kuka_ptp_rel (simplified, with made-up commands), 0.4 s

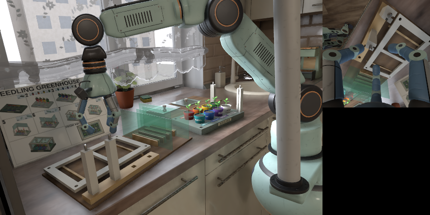R joints -61 35 61 -5 81 53, 300 518 186, -1 -1 -100, 99 15 -1, 54, tips 0 -35 146, 30 17 147, -30 18 147. Torso joints 304. Base. Camera -236 773 397, 72 -63 -28, -67 -74 -7

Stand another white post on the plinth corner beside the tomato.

PTP_REL {A1 0.06, A2 -0.08, A3 2.23, A4 -0.04, A5 -2.11, A6 0.69}
GRIP(54.8)
